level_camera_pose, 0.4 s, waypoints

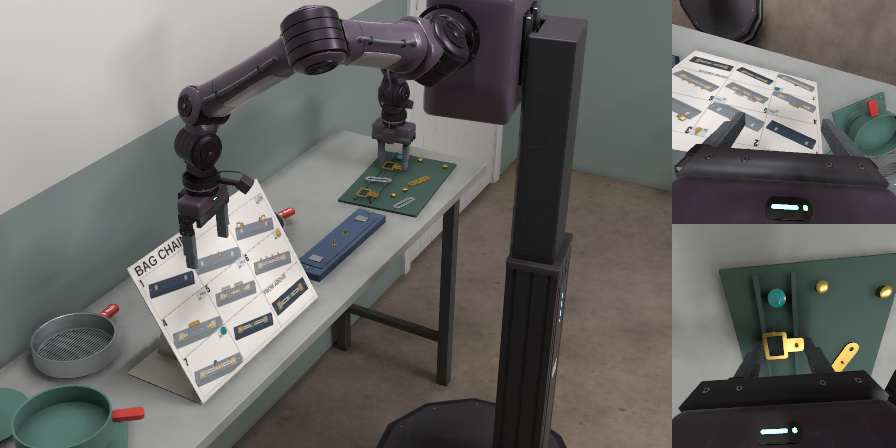R 138 1231 2469, 0 100 0, 91 0 -41, 57. L -258 971 1608, 0 100 0, -38 0 -93, 110. Base. Camera 1259, -1 50 87, 100 2 0
R534808867500600500591500459057 L435743652500600500462500407110 B500500500

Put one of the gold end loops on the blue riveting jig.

R534807867500600500591500459047
